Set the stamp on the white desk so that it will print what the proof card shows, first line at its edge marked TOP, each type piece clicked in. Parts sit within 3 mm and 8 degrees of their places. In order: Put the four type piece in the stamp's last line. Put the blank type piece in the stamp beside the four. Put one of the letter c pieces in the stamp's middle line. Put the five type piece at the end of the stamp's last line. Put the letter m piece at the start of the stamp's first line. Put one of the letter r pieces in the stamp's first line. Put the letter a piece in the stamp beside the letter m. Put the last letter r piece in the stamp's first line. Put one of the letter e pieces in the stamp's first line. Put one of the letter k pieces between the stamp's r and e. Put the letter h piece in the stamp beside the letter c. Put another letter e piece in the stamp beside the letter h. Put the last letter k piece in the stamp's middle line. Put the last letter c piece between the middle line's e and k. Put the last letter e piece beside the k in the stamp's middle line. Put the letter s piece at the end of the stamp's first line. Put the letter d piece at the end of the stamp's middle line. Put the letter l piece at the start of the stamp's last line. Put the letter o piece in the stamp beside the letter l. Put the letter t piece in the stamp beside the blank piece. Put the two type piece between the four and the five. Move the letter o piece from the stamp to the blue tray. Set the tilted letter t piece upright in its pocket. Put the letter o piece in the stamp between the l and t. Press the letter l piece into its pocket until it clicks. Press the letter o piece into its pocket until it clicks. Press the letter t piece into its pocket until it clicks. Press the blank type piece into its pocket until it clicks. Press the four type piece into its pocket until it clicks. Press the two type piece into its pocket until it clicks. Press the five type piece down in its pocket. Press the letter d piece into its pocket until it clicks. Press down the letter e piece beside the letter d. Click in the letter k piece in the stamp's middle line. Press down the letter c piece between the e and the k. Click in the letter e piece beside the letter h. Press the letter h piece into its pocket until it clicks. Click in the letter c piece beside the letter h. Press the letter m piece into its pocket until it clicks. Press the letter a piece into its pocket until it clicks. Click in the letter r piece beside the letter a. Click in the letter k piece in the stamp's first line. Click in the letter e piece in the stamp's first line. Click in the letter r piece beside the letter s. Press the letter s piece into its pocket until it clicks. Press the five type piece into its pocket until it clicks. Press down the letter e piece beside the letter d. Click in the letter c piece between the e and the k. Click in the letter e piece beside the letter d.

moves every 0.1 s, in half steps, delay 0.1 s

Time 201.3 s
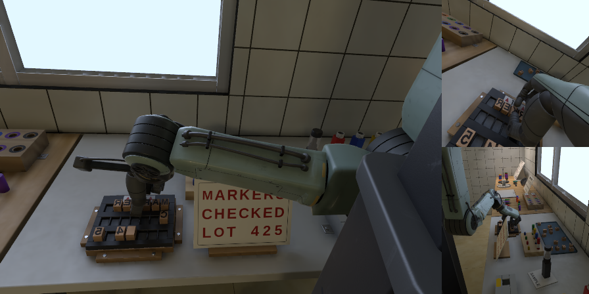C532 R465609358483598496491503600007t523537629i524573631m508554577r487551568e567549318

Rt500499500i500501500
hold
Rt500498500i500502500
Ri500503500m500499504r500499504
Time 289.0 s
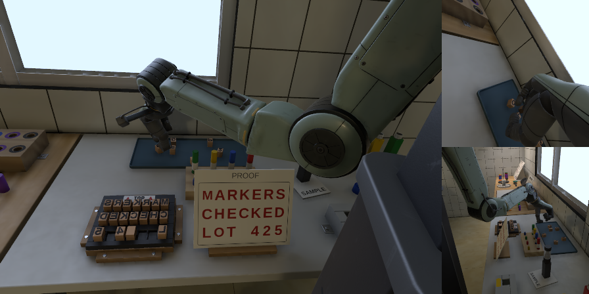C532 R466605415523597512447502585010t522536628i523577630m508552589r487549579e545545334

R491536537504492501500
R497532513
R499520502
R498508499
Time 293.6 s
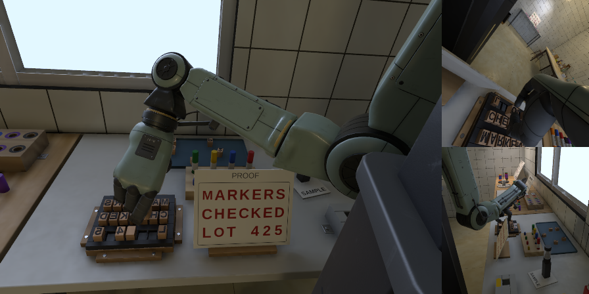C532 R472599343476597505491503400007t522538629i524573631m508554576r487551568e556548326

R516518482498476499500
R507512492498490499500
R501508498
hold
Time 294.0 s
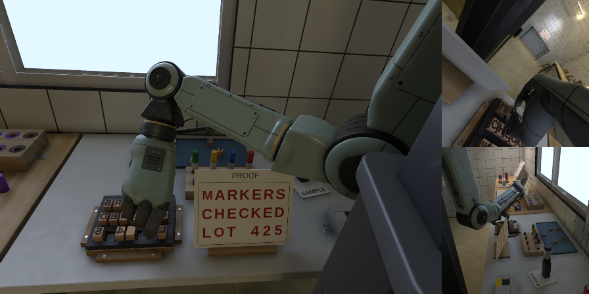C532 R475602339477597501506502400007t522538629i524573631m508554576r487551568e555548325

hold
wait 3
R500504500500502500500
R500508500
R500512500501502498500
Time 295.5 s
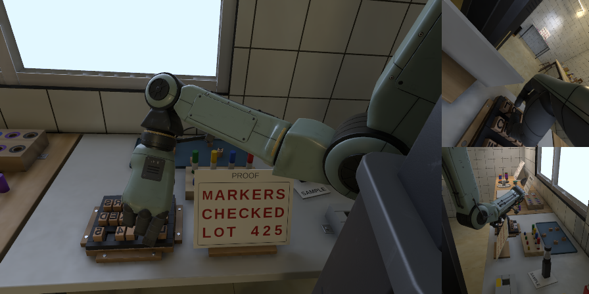C532 R475607339478597502504503400007t522537629i524573631m508554576r487551568e555548325

Rt500502499i500498499
Rt500499500i500501500
hold
Rt500498500i500501500
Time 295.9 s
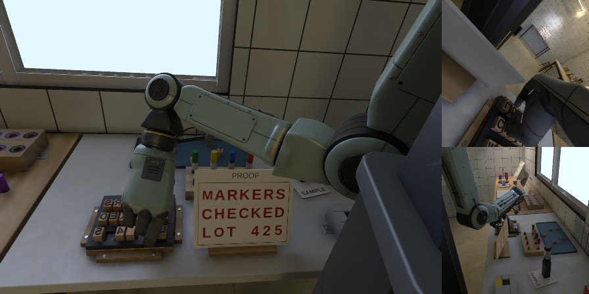C532 R475607339478598502504503400007t522537629i524573631m508554576r487551568e555548325

Ri500502500
Rt500498500
Rt500499500i499503500m500499503r500499503
Rt501500500m500500507r500499506
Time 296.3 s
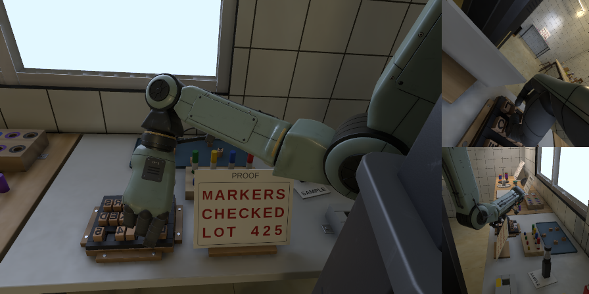C532 R475608339478598502504503400010t522535629i524575631m508554576r487551568e555548325

R500496500t501501500i500501500m500500507r500499506
R500490500t500501500m499500507r500499507
R500484500m499499506r500499506
R500482500m500499505r500499504
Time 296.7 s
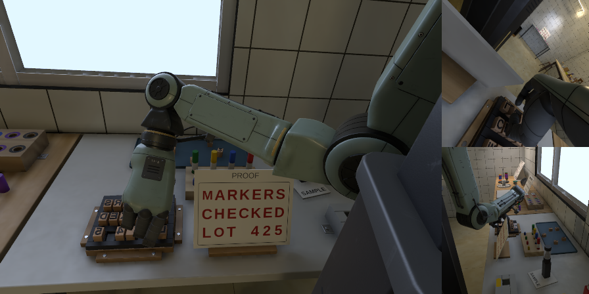C532 R475607339478598502504503400011t522535629i523577631m508553583r487550574e555548325

R500488500m500500502
Rm500500501r500500501
hold
hold
R499494504500502500500t500503500i500497500
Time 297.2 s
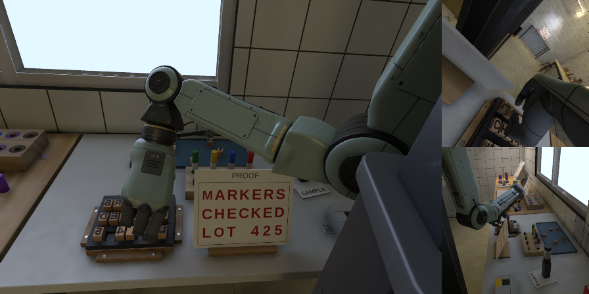C532 R475604339478598502504503400010t522536629i524577631m508552589r487549580e555548325

R494488513500506500500t501505498i501494497m500500499r500500499
R484482539500516497500t500501500i500498500m500500501r500499500
R476480567498530496500t500501499i500497499m500500501r500499500
R473486597498542493500t501508496i502491496m500500498r500500497
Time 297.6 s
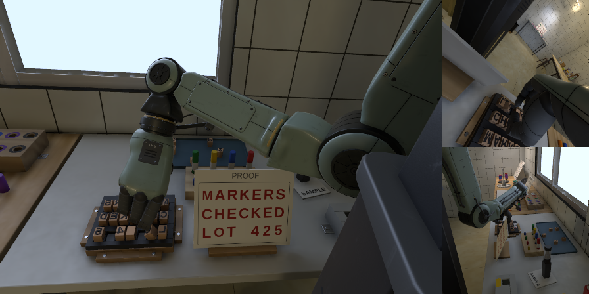C532 R472601346479598503495502400005t522539628i524573630m508552589r487548580e553548327

R475492616498550490500t500500501i500501500m500501500r500501500
R485496626497554492500i499504502
R500500628497558492500r500500502
R518504625497560492500
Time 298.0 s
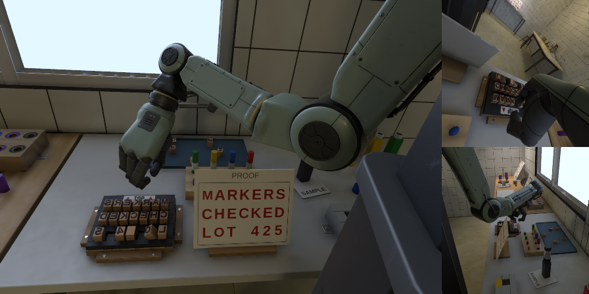C532 R468600372488599506458501409004t522540629i524573630m508553589r487549579e546545337

R535508621495562493500t500499500
R554516611492564493500
R566522601492564493500
R572530582494558495500
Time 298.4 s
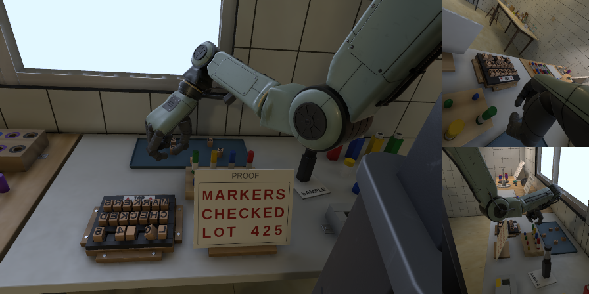C532 R476602395496600504425500434006t522538629i524574631m508553589r487548580e548543346

R568536562495552496500
R546542535497534497500
R524542516500516497500
R509530505
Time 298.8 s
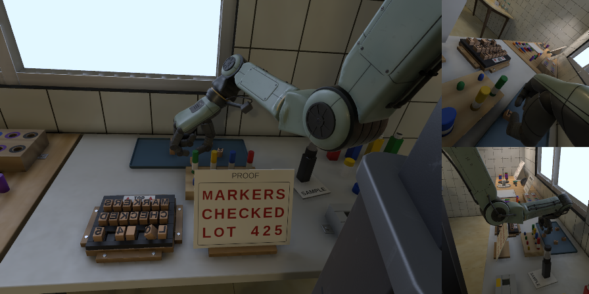C532 R489609409499600499406499466006t522538629i524574631m508553589r487548580e554544347

R503514500
R500504497
R500502497
hold
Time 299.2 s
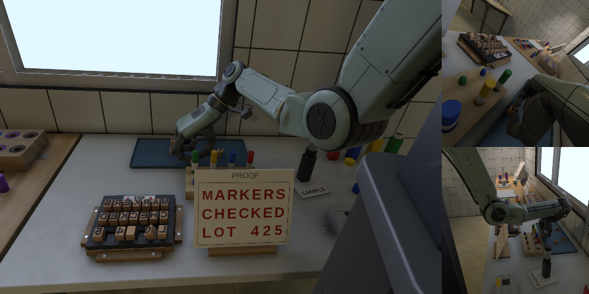C532 R490613409500600500405500468006t522538629i524574631m508553589r487548580e554544347

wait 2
Rt500504500i500497500
Rt500506500i501495500
Ri501495500
Rt500499499i500499499
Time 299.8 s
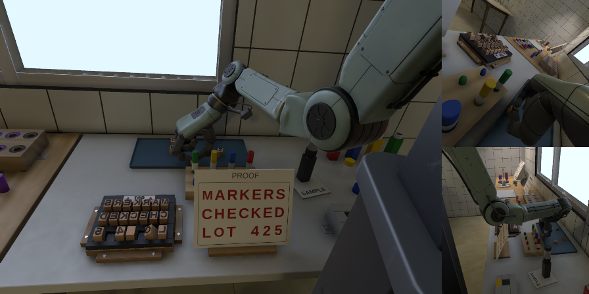C532 R490613409500600500405500468002t522541629i524572631m508553589r487548580e554544347

Rt500502498i500497498m500500499r500500499
Rm500500496r500500497
Rt501504498i501496498r500500496
Rt501505498m500500496r500500496
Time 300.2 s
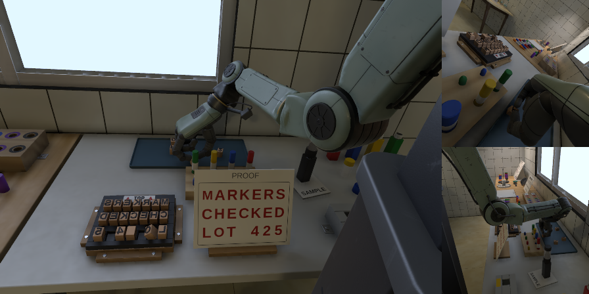C532 R490613409500600500405500468002t522541629i524571631m508553589r487548579e554544347

Ri501495498m500500496r500500497
Rt501506498i501494498m500500496r500500497
Ri501494497m500500496r500500497
R500496500t501507497i501493497m500500496r500501497
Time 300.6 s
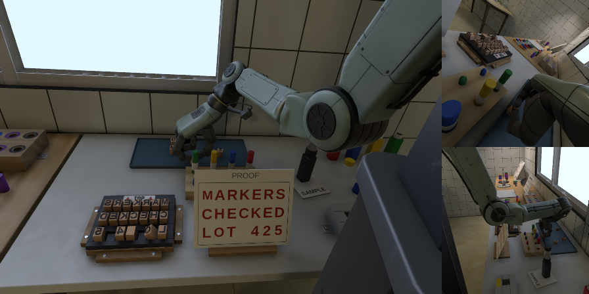C532 R490613409500600500405500468002t522541629i524571631m508553582r487548574e554544347

R500488500
R504476511t501508496i501492496m500501497r500501497
R512464529
R523468552
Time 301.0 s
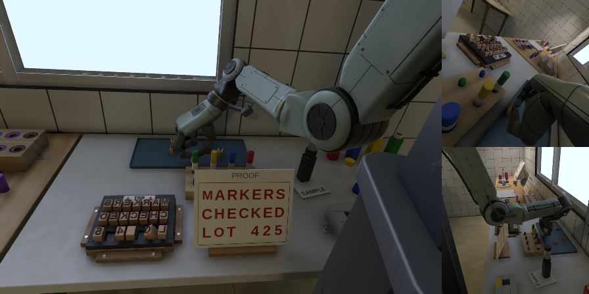C532 R491611410500600500405500468002t522541629i524571631m508553578r487550570e554544347

R533486574m500500499r500502498
R530512566
R516534536
R506538508
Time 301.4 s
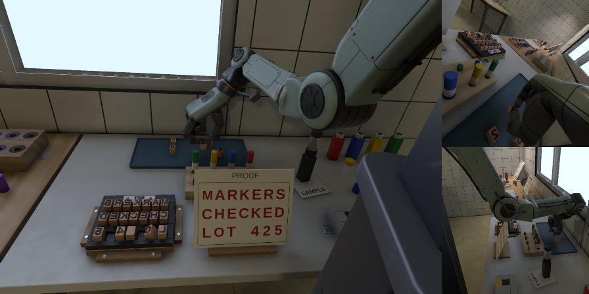C532 R496607422500600500405500468002t522541629i524571631m508554576r487551568e553540358

R501522498
R498508499
hold
hold
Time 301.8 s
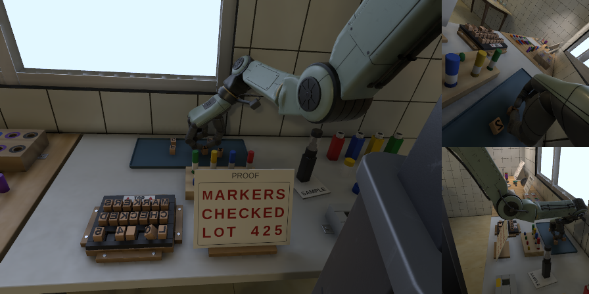C532 R497613425500600500405500468002t522541629i524571631m508554576r487552567e553539360

hold
hold
hold
Rt501504498i501496498
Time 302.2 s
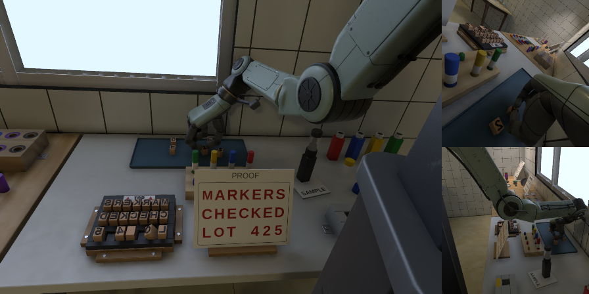C532 R497613425500600500405500468002t522541629i524571631m508554576r487552567e553539360

Rt501500500i500499500
Rt500499500i500501500
Rt500499500
Rt500498500i500502500
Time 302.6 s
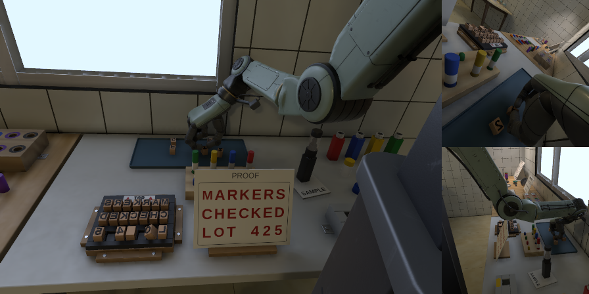C532 R497613425500600500405500468003t523541629i524571631m508554576r487552567e553539360

Rt500498500i500502500
Rt500495500i499505500m500499504r500499503
Rt500497500m500500507r500499506
Rm500500507r500499506
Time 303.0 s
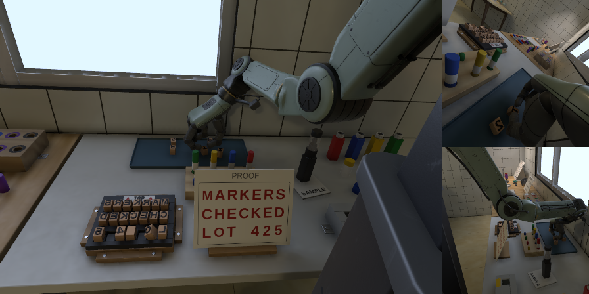C532 R497613424500600500405500468008t522537629i524575631m508553579r487551569e553539360

Rm500500507r500499507
R500496500m500499506r500499506
R500490500m500500503r500498505
R500484500502510501500m500500502
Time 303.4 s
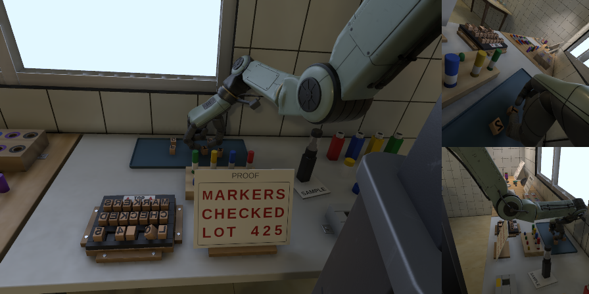C532 R497613425500600500405500468010t522536629i523577631m508553587r487549578e553539360

R501484498502528501500m500500502
R503490497504546501500
R503494500506560500500
R501496498506566500500
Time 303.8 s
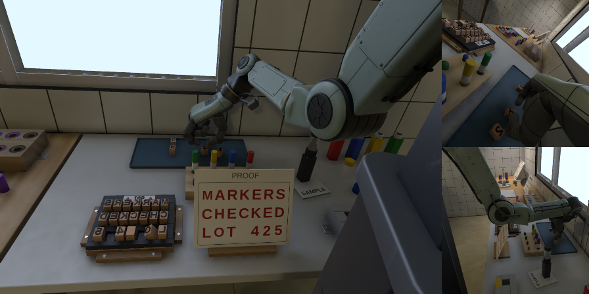C532 R498610425500600502400500494010t522536629i523577631m508553589r487548580e556543352

R501496498507564501500
R501498498507562498500
R501498498505558497500
R500498500507554498500
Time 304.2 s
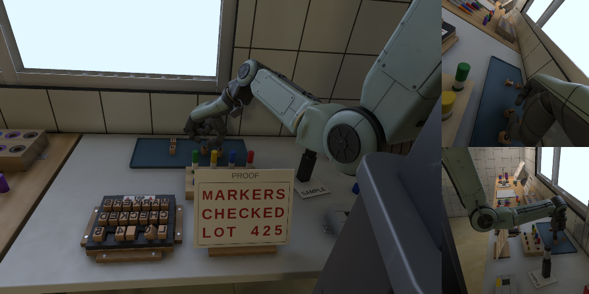C532 R498609424503600505409501541010t522536629i523577631m508553589r487548580e560547336

R500500500507550498500
R500500500504546498500
R500500500504544498500
R500500500504544495500
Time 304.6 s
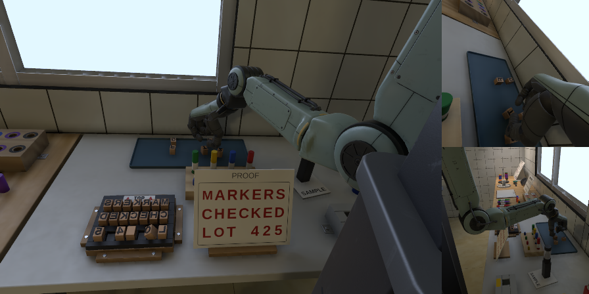C532 R498609425507600507431500572010t522536629i523577631m508553589r487548580e562548328

R500500500503544497500
R500500500503542497500
R500502500501540496500
R499508502501532496500
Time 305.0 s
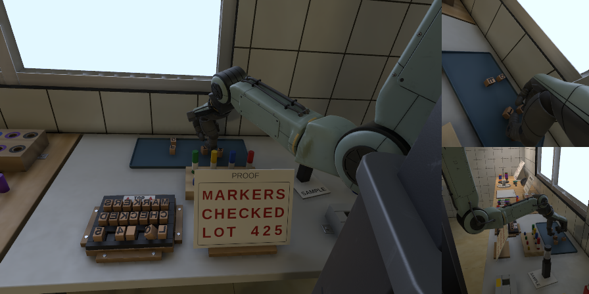C532 R499609424511599506454500589010t522536629i523577631m508553589r487548580e561548327

R499518502501520498500
R500522500500510500500
R501516498
hold
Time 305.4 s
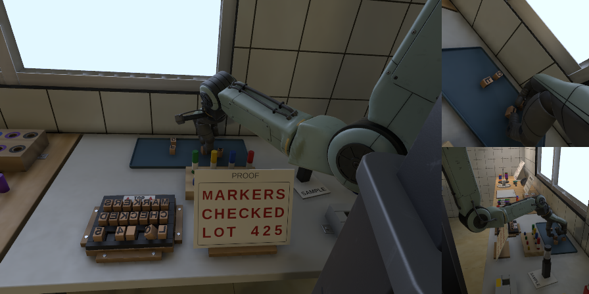C532 R499612425513599504470500595010t522536629i523577631m508553589r487548580e559548328

R500502500
hold
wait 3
R501500498t500503500i501496499
R503500497t500504500i501494500
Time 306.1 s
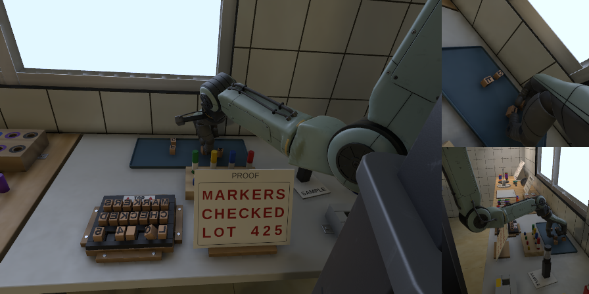C532 R499613425513599504470500595010t522536629i523577631m508553589r487548580e559548328

R501500498501498498500
Rt500498499i500499499
R501502498500500500500t500501498i500497497m500500499r500500499
Rt501505497i501495497m500499496r500500496
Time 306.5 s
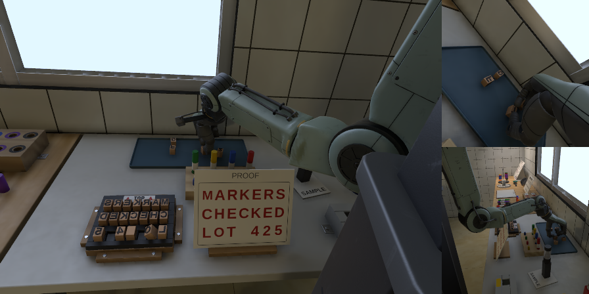C532 R499613424514599505469500595006t522538629i524573631m508553589r487548580e559548328

Rt501507497i501494497
Rm500500496r500500496
Rt500507497i501493497m500500496r500500497
Rm500500496r500500497
